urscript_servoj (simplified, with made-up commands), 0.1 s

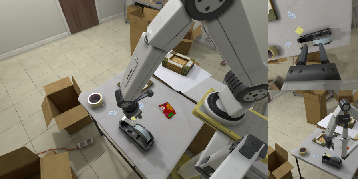R joints -44 39 119 -18 39 -25, 370 197 222, -6 -33 -94, -99 10 3, 31. Camera 165 425 763, 46 -46 -76, -71 -70 0
servoj([-0.7643, 0.6804, 2.0810, -0.3158, 0.6879, -0.4313])
rq_move(139)

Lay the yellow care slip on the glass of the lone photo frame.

servoj([-0.6450, 0.7299, 2.0338, -0.0828, 0.7285, -0.4203])
